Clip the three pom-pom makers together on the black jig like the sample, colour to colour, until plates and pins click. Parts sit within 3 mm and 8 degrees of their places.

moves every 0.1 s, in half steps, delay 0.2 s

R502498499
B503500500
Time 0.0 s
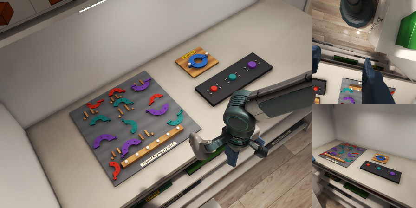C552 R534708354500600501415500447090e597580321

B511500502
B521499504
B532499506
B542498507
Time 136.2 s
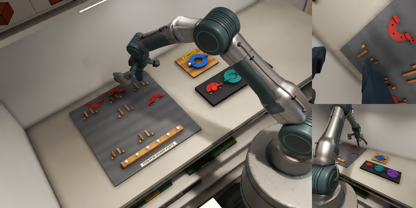C552 R449750485485596525464518408083e528640421

R379498492507490506500
R402502494505492506500
R434510497505494506500
R463518499503496505500
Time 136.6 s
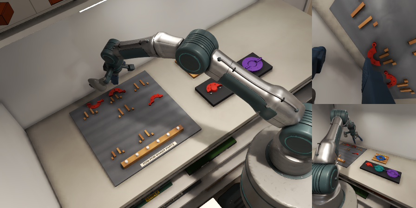C552 R421750483480594528471521407083e514656419

R479520502
R488522505
R494520507
R496516505
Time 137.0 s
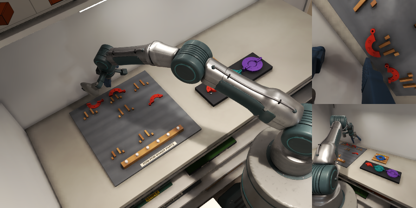C552 R415753482478592531468524408085e509666419

hold
hold
R508514507490488499500
R517518507488486499500
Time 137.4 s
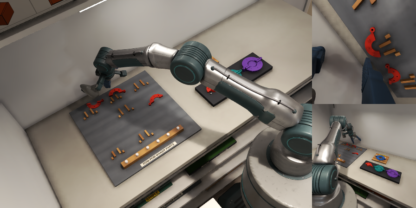C552 R414753482478592533468525409084e508666418

R525522507
R529520508488490497500
R531512507490492499500
R528510504492492500500
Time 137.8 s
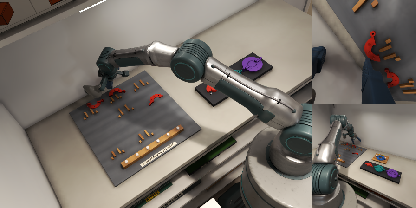C552 R416756482477593530472523407083e509664419

R518510501
R509510498
R505510497
R504508499
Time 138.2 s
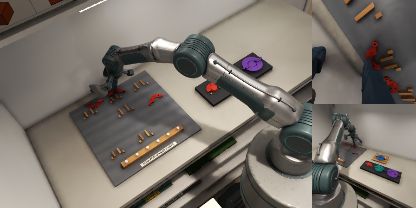C552 R420759483477594526475520405083e511662421

R505510497
R505512497
R505512497
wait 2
R503504497502504499500
R503498497504506499500
